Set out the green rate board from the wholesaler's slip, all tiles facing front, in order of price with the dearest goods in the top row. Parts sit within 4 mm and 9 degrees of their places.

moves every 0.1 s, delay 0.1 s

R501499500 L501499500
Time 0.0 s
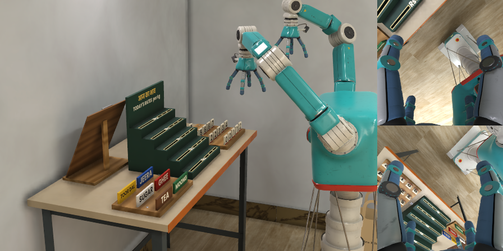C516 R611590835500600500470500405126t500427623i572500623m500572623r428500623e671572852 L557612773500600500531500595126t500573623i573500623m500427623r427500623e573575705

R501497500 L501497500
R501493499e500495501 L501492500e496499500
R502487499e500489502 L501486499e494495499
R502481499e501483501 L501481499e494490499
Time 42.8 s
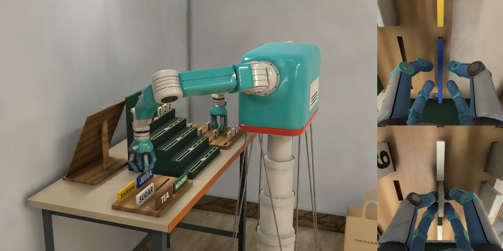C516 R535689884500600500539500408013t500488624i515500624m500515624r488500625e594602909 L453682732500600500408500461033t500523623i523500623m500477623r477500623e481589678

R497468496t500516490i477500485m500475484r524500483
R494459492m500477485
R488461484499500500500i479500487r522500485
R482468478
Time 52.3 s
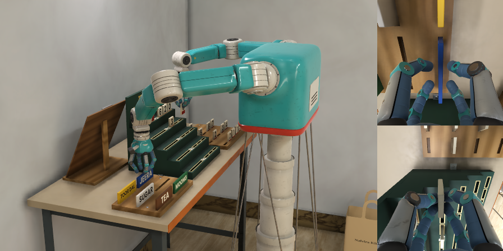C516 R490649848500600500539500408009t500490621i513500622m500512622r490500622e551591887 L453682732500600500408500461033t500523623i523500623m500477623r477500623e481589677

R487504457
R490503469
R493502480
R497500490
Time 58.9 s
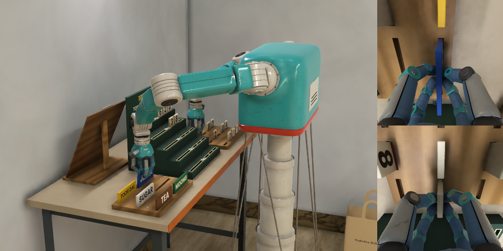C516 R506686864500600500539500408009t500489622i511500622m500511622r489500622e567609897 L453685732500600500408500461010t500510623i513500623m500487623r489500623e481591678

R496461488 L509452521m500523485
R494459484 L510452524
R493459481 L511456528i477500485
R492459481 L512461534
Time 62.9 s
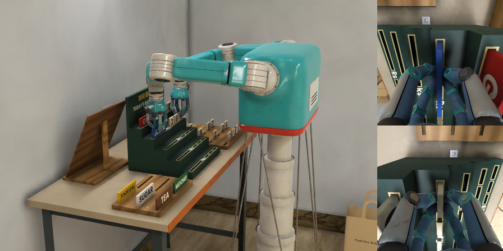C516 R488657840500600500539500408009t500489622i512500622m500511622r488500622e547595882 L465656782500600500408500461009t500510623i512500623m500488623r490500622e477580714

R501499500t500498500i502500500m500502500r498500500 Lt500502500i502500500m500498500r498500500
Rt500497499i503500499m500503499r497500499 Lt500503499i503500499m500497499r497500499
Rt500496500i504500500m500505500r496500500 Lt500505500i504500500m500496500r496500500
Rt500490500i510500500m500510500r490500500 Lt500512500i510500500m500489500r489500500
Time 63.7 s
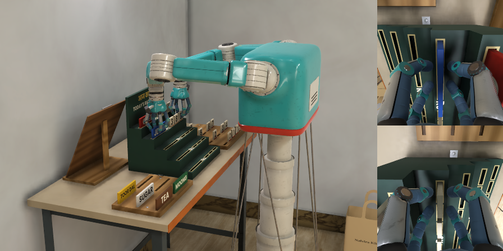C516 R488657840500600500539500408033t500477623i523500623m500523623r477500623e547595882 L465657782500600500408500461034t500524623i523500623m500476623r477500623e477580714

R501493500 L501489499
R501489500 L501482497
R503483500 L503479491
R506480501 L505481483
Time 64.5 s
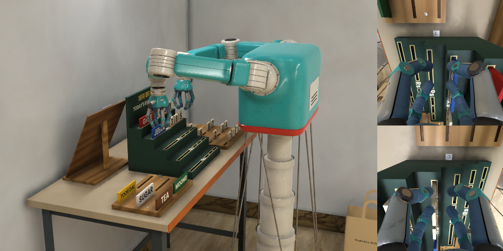C516 R494648842499600500539500408033t500477623i524500624m500523624r477500623e550590886 L469649767500600500408500461034t500523623i523500623m500476623r476500623e477574701

R528508514 L511517451e508501458
R527516514 L510518451e510502461
R526520514 L509518451e512504461
R525522515 L508518451e515504460
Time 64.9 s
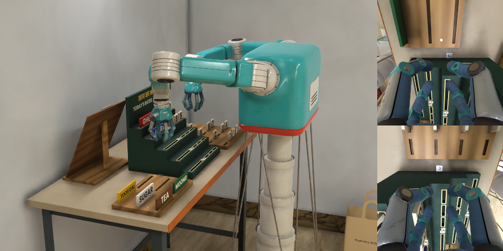C516 R505653848499600500539500408033t500477623i524500624m500523624r477500623e559592894 L472657746500600500408500461034t500523623i523500623m500476623r476500623e480574683

R524523516 L507518451e517504462
R524524516 L506518451e519503463
R522523517 L505517451
R522523518 L504518451
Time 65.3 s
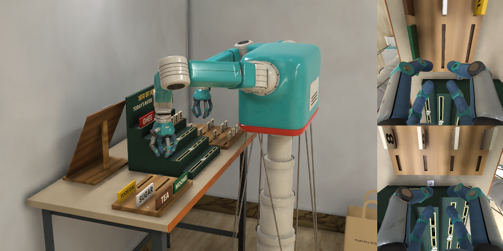C516 R515663855500600500539500408033t500477623i524500624m500523624r477500623e568596900 L474665725500600500408500461034t500523623i523500623m500476623r476500623e488576666

R521522519 L503518451
R520523519 L502518451
R518522519 L501518451
R516521519 L499518452
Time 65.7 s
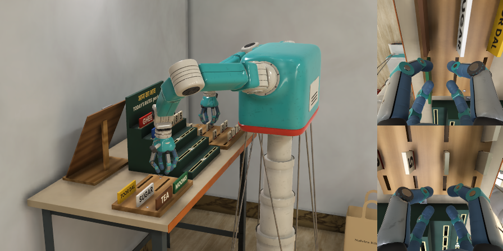C516 R524674863500600500539500408033t500477623i524500624m500523624r477500623e578599904 L475673704500600500408500461034t500523623i523500623m500476623r476500623e497577652

R513517517 L499517455
R510514514 L499514461
R507509510 L498510471
R505506506 L499506481
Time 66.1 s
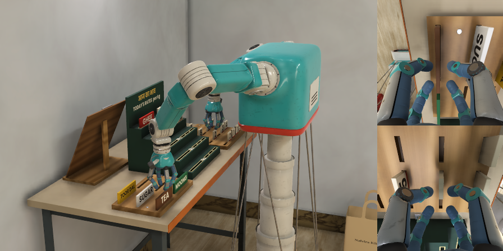C516 R529681870500600500539500408033t500477623i524500624m500523624r477500623e584601907 L474681686500600500408500461034t500523623i523500623m500476623r476500623e505577645

R502502503 L500502492
hold
L500499500
hold
R500500500t500506500i494500500m500494500r505500500
R500505500
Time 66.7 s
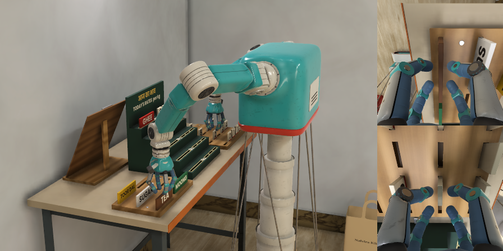C516 R529683871500600500539500408033t500477623i524500624m500523624r477500623e586602907 L474682683500600500408500461034t500523623i523500623m500476623r476500623e507577643

R501511499t500506500i494500500m500494500r505500500
R501513499t500506499i493500499m500494499r505500500
R501510500t500506500i494500500m500494500r505500500
R501506500t500505500i494500500m500494500r505500500
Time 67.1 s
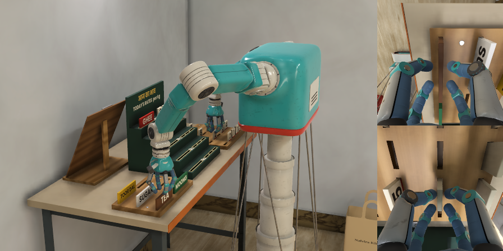C516 R529687871500600500539500408018t500485623i517500624m500516624r482500623e585605906 L474682683500600500408500461034t500523623i523500623m500476623r476500623e507577643

R501504500t500501500m500494500r505500500
Rt500499499i500500499m500499499r505500500
Rt500506497i492500496m500492496r506500497
Rt500513494i483500491m500484491r515500491
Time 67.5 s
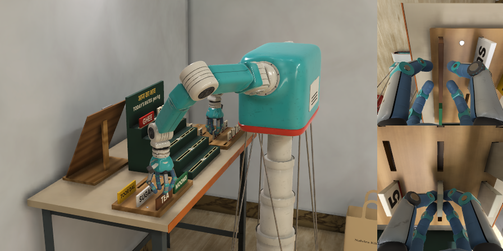C516 R529689871500600500539500408012t500487623i514500624m500513624r486500624e585606906 L474682683500600500408500461034t500523623i523500623m500476623r476500623e507577643

R500497499t500518491i475500485m500476485r522500485
R500490499t500517490i476500484m500476484r522500485
R499482496
R497475489i477500485e493487500
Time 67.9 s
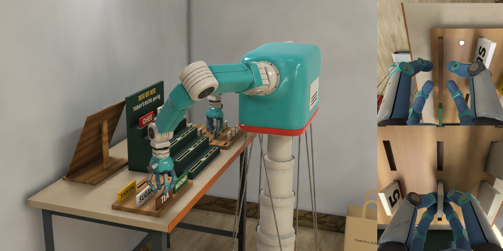C516 R529688871500600500539500408008t500489623i511500623m500511623r489500622e585605906 L474682683500600500408500461034t500523623i523500623m500476623r476500623e507577643

R493473480
R489475467499500499500
R485477458
R482478455
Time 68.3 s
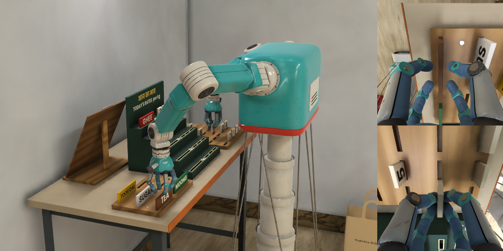C516 R526678862500600500539500408008t500489623i511500623m500511623r489500622e580601905 L474682683500600500408500461034t500523623i523500623m500476623r476500623e507577643

R480479455
R477479456
R476479457
R474480458e462494470
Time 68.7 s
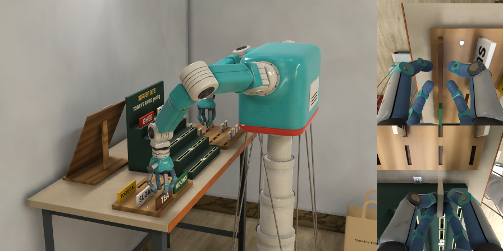C516 R517669843501600500539499408008t500490623i511500623m500511623r489500622e564602897 L474682683500600500408500461034t500523623i523500623m500476623r476500623e507577643

R473481459 Le497498503
R470483460
R469487462500500501500
R470494465
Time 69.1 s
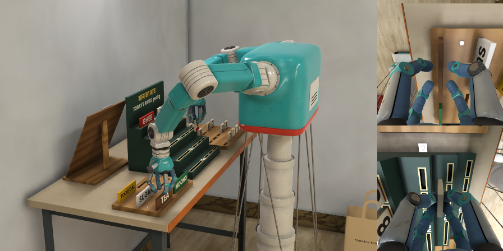C516 R505661826501600499539499408008t500490623i511500623m500511623r489500622e549600883 L474682683500600500408500461034t500523623i523500623m500476623r476500623e506576644

R473500469
R480503478
R487503487
R494501494
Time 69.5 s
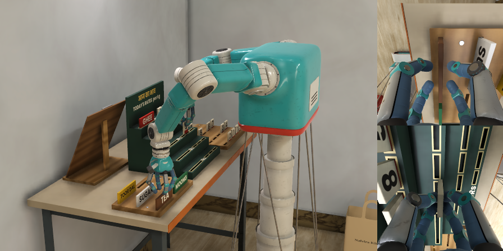C516 R493661813501600499539499408008t500490623i511500623m500511623r489500622e539600868 L474682683500600500408500461034t500523623i523500623m500476623r476500623e506577644

L501498500
hold
hold
hold
R501501501
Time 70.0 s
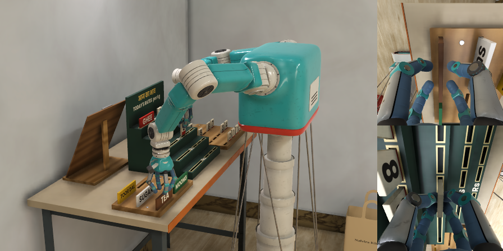C516 R492661811500600499539499408008t500490623i511500623m500511623r489500622e538601866 L474682683500600500408500461034t500523623i523500623m500476623r476500623e506576644

R501503501
R501504500
R501504500
R501504500
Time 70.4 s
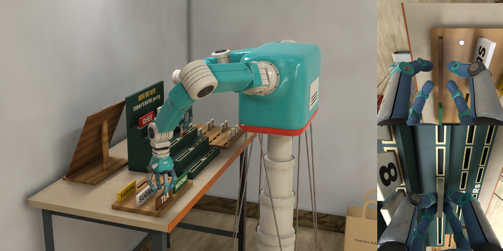C516 R492663812500600499539499408008t500490623i511500623m500511623r489500622e538601867 L474682683500600500408500461034t500523623i523500623m500476623r476500623e506576644

R501504500
R501505499
R501505499
R501503500
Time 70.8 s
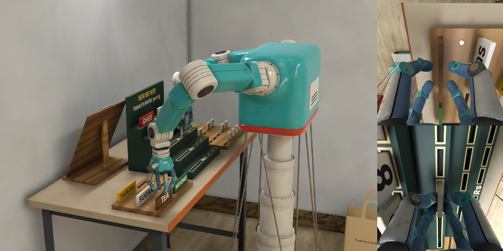C516 R492665812500600499539499408008t500490623i511500623m500511623r489500622e538603866 L474682683500600500408500461034t500523623i523500623m500476623r476500623e506576644

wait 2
Rt500515491i479499487m501479486r519499487
Rt500507497i490499495m500490495r509500495
Rt500499500i501500500m500501500r499500500
Rt500498500i502500500m500502500r498500500
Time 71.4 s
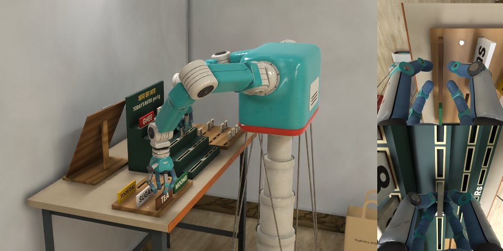C516 R492666812500600499539499408010t500488623i512500623m500512623r487500623e539603866 L474682683500600500408500461034t500523623i523500623m500476623r476500623e506576644

Rt500497500i502500500m500502500r498500500
Rt500497500i503500500m500503500r497500500
Rt500490500i509500500m500510500r490500500
Rt500490499i510500499m500511499r489500500
Rt500493500i507500500m500507500r494500501
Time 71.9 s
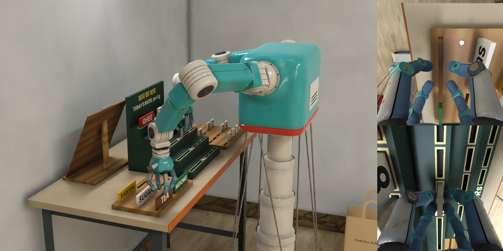C516 R492666812500600499539499408020t500483623i517500623m500516623r483500623e539603866 L474682683500600500408500461034t500523623i523500623m500476623r476500623e506576644

Rt500498500i503500500r498500500
hold
R501492500
R501484501
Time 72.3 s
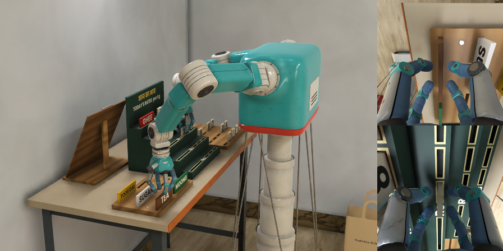C516 R492666812500600499539499408033t500476623i523500623m500523623r477500623e539603866 L474682683500600500408500461034t500523623i523500623m500476623r476500623e506576644

R503480508
R506480516
R511487529
R516496541
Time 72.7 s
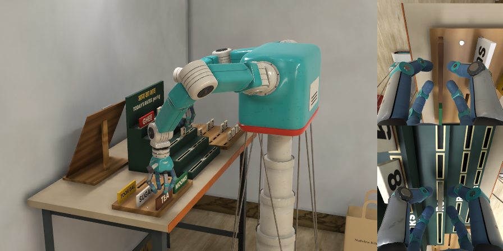C516 R493660815500600499539499408033t500477623i523500623m500523623r477500623e540599870 L474682683500600500408500461034t500523623i523500623m500476623r476500623e506576644

R519504548
R519508550
R519509550
R519510550
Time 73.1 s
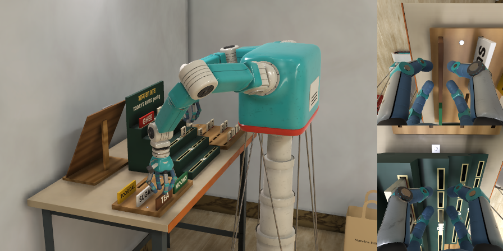C516 R501661834500600499539499408033t500477623i523500623m500523623r477500623e551599886 L474682683500600500408500461034t500523623i523500623m500476623r476500623e506576644

R519511550
R519512550
R518513550
R517515549501500500500
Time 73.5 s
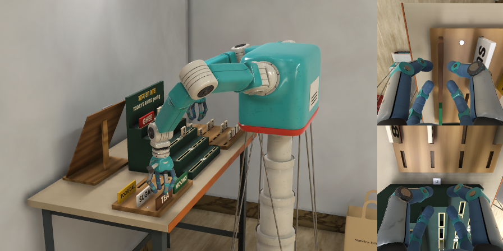C516 R509666856500600499539499408033t500477623i523500623m500523623r477500623e566599898 L474682683500600500408500461034t500523623i523500623m500476623r476500623e506576644

R517516549
R517516550
R516516550
R515516550
